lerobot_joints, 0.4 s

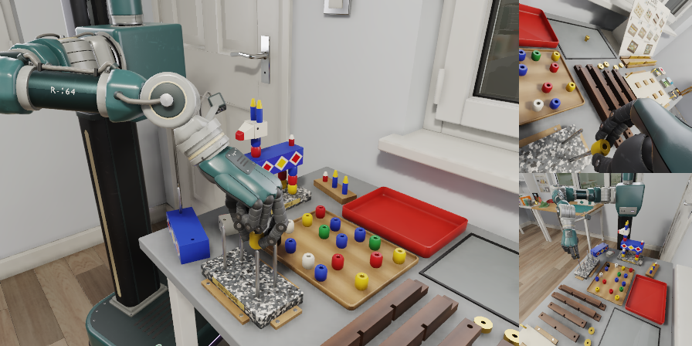R joints 107 63 -111 102 80 -49 27, 587 -238 139, 1 0 -100, 95 31 1, 13, tips 16 33 124, 24 62 125, 6 61 125, -10 43 56, -22 42 51. Torso joints 566. Camera 876 -628 457, -53 74 -41, 82 58 -1
{"j1.pos": 107.4, "j2.pos": 63.0, "j3.pos": -110.8, "j4.pos": 102.5, "j5.pos": 80.5, "j6.pos": -48.8, "j7.pos": 26.5, "grip.pos": 14, "thumb_x.pos": 15.6, "thumb_y.pos": 33.5, "thumb_z.pos": 123.9, "index_x.pos": 23.7, "index_y.pos": 62.2, "index_z.pos": 125.1, "middle_x.pos": 6.5, "middle_y.pos": 61.2, "middle_z.pos": 125.2, "ring_x.pos": -10.0, "ring_y.pos": 43.2, "ring_z.pos": 55.7, "little_x.pos": -21.8, "little_y.pos": 41.6, "little_z.pos": 51.3, "t1.pos": 565.5}

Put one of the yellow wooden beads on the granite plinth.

{"j1.pos": 102.8, "j2.pos": 62.8, "j3.pos": -111.7, "j4.pos": 102.4, "j5.pos": 75.8, "j6.pos": -44.4, "j7.pos": 29.1, "grip.pos": 0, "thumb_x.pos": 15.7, "thumb_y.pos": 45.4, "thumb_z.pos": 120.1, "index_x.pos": 22.6, "index_y.pos": 55.8, "index_z.pos": 123.3, "middle_x.pos": 6.3, "middle_y.pos": 54.8, "middle_z.pos": 122.8, "ring_x.pos": -10.1, "ring_y.pos": 43.5, "ring_z.pos": 55.5, "little_x.pos": -21.1, "little_y.pos": 40.8, "little_z.pos": 52.1, "t1.pos": 565.5}
